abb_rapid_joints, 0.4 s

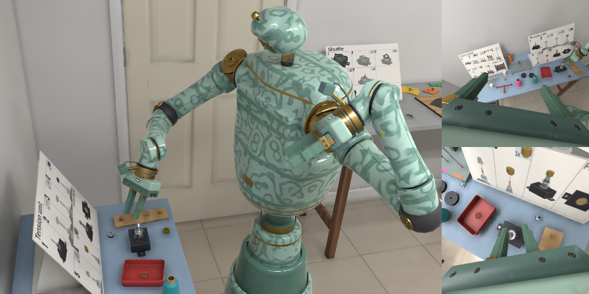R joints 50 30 -64 104 62 -92 -111, 503 -95 116, 44 17 -88, 36 -93 0, 28. L joints 4 75 65 130 -117 119 -48, 321 393 539, 77 -26 -58, -53 -77 -36, 110. Torso joints 403. Base. Camera 923 1074 1075, -46 -73 -50, -86 50 5
T_ROB_R: MoveAbsJ [49.8,30.0,-63.9,104.2,62.4,-92.1,-110.8], vmax, fine, tool0;
T_ROB_R: g_MoveTo 28.2;
T_ROB_L: MoveAbsJ [4.2,75.3,64.9,130.3,-116.8,119.3,-48.0], vmax, fine, tool0;
T_ROB_L: g_MoveTo 110.0;
Set_torso [403.4];
Set_base [0.0,0.0,0.0];

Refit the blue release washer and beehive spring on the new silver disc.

T_ROB_R: MoveAbsJ [46.5,34.9,-63.0,94.3,57.8,-72.4,-129.6], vmax, fine, tool0;
T_ROB_R: g_MoveTo 23.7;
